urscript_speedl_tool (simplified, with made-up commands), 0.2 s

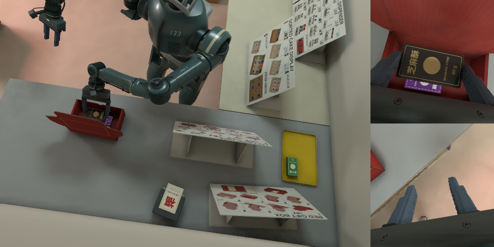R -536 1067 795, -30 87 -40, -80 -1 60, 50. L -321 1167 478, -13 77 -63, -98 0 20, 94. Base. Camera 1313, 7 93 35, 100 -8 0

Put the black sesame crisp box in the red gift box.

right: speedl(in_tool([0.000, 0.000, 0.000, 0.00, 0.00, 0.00]), a=5)
right: rq_move(138)
left: speedl(in_tool([-0.021, 0.004, 0.131, 0.00, 0.00, 0.00]), a=5)
left: rq_move(70)
set_base([0.000, 0.000, 0.00])
